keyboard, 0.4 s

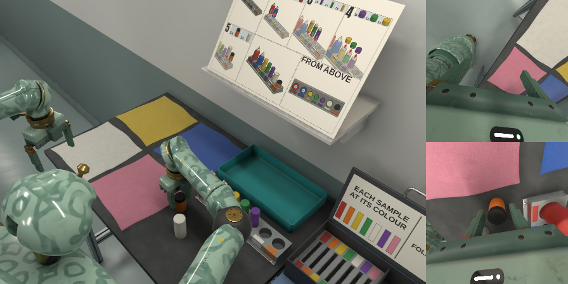R -104 917 767, 0 100 0, 74 0 67, 53. L -461 740 787, 1 100 -1, 47 0 88, 110. Base. Camera 962, 0 66 75, 100 0 0

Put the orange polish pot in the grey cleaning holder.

R> x5
